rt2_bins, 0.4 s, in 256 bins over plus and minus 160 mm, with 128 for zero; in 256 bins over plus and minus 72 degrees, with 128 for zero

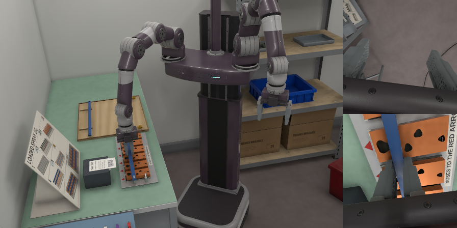R 468 -248 46, -1 0 -100, -59 81 1, 16. L 375 384 292, 0 0 -100, 0 100 0, 94. Base. Camera 1686 585 1031, -79 -39 -48, -42 91 -5

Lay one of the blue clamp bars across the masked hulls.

0 128 128 127 128 128 128 232 128 128 128 128 128 128 0 128 128 128
